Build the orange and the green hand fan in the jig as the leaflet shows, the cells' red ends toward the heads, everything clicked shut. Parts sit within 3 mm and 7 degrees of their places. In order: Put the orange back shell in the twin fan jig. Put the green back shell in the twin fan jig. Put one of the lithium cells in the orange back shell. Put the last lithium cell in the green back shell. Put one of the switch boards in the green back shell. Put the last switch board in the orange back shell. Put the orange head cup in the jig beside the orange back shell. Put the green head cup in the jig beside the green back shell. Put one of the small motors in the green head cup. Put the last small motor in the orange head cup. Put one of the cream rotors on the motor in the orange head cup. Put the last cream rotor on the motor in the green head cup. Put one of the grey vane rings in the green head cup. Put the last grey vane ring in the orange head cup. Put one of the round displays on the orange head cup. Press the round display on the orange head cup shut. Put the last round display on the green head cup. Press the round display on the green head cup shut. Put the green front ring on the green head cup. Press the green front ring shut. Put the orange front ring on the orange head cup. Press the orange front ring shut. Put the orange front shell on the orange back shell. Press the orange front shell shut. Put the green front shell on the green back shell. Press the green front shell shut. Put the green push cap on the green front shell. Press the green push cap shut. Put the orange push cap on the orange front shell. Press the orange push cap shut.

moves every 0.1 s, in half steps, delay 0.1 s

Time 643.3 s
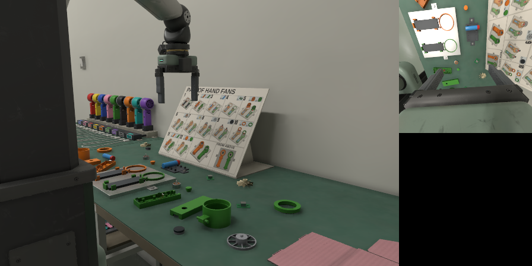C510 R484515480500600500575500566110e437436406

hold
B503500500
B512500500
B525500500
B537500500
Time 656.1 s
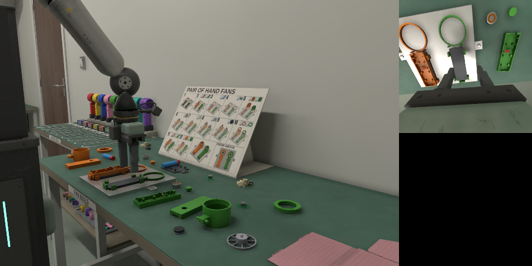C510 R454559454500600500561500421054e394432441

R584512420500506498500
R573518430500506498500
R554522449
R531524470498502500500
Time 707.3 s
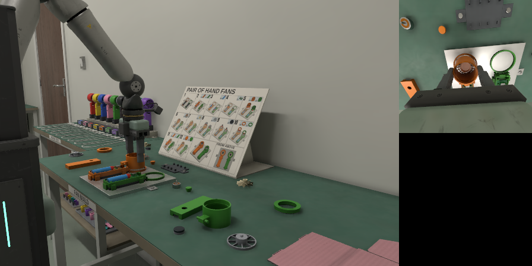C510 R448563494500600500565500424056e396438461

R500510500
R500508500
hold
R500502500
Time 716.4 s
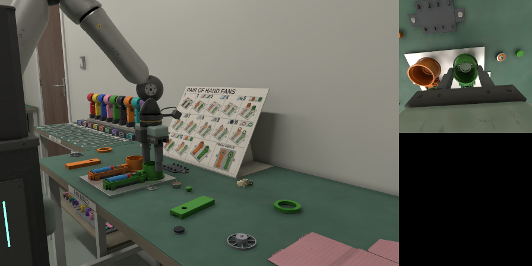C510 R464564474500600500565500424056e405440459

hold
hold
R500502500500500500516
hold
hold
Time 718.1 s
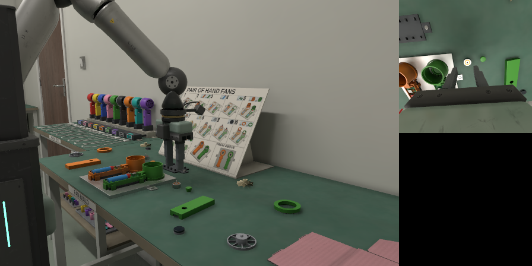C510 R482561459500600500565500424039e414442454

R500512500
hold
hold
hold
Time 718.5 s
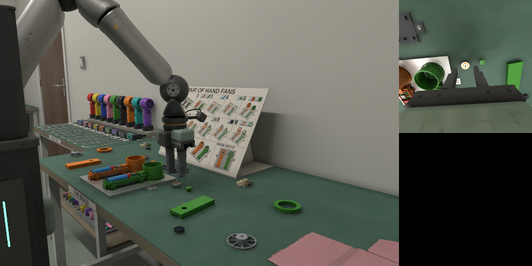C510 R483564459500600500565500424039e417444455

R500506500
R500514500
R500520500
R500522500
R500520500
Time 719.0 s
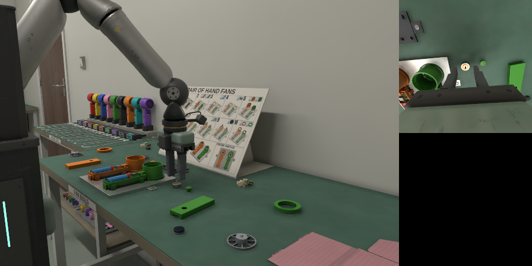C510 R483567459500600500565500424039e418445456

R500516500
R500512500
R500508500
R500504500
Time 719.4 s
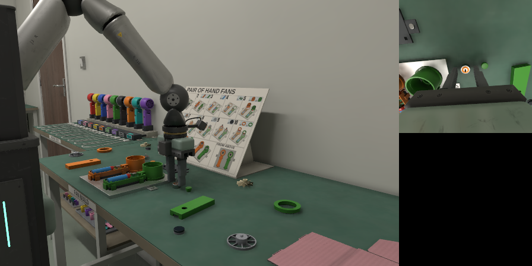C510 R483570459500600500565500424039e420447457

hold
hold
R500500500500500500462
hold
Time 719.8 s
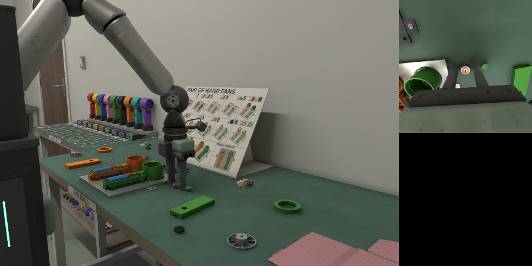C510 R483571459500600500565500424039e421447457

hold
hold
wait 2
R500488500
R498476502
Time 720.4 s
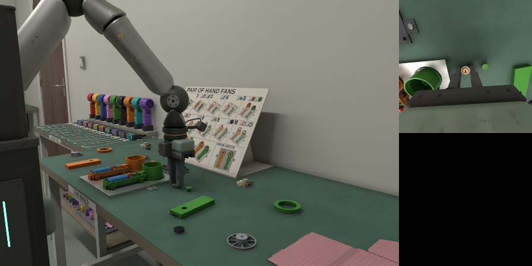C510 R483571459500600500565500424021e421447457

R487464511
R473456523
R456444536
R446436545
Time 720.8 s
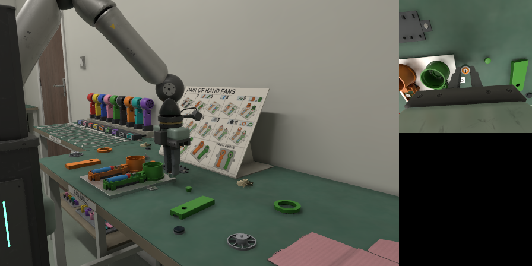C510 R479562462500600500565500424021e414443456

R442440547
R444454547
R458488536
R473516521
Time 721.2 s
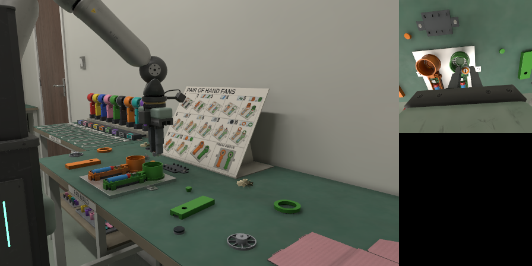C510 R467551472501600500565500424021e400436452

R489526511
R496520504
R500512500
R500506500
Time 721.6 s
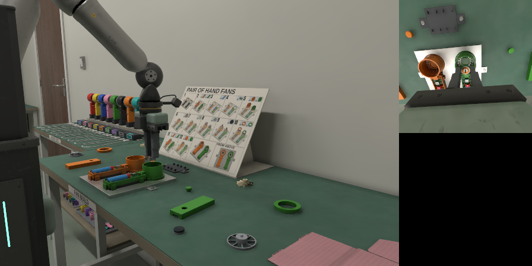C510 R464556474500600500565500424021e400436454

hold
hold
hold
R500506500
R500512500
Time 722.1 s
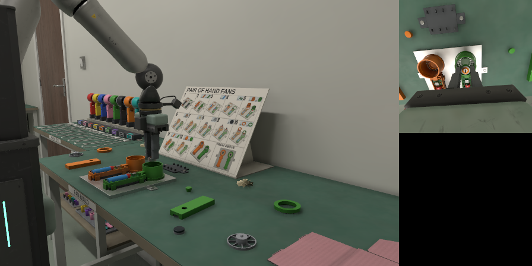C510 R464556474500600500565500424021e400437454

R500520498
R500524498
R500526500
R500526500
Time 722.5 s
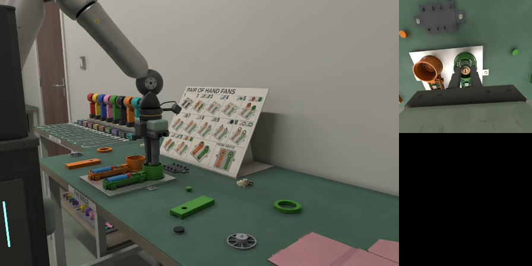C510 R464561474500600500565500424021e402438456

R500526500
R500524500
R500518500
R500512500
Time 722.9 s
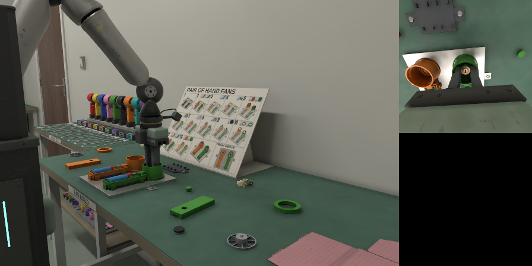C510 R464566474500600500565500424021e406440459

R500508500
R500506500
hold
hold
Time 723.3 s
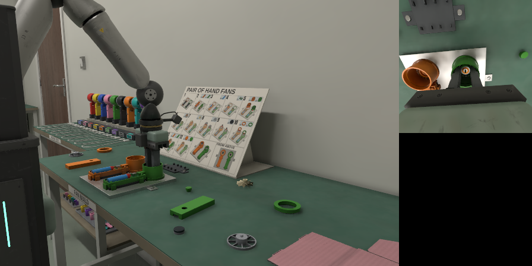C510 R464568474500600500565500424021e407441460

R500502500500500500510
R500502500500500500505
R500498500
R500486500
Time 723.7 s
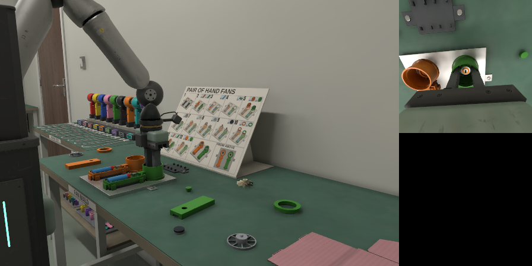C510 R464568474500600500565500424026e407441460

R500468500
R498442504
R497424512
R488424547
